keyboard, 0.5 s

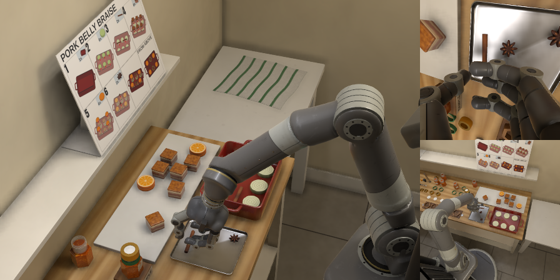R -55 1314 1119, -27 96 7, 93 28 -24, 20, tips 0 -47 176, 30 -18 147, 0 -3 167, -30 -18 147. Base. Camera 1376, -1 65 76, 100 1 0

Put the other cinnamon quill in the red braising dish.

> f41 w9
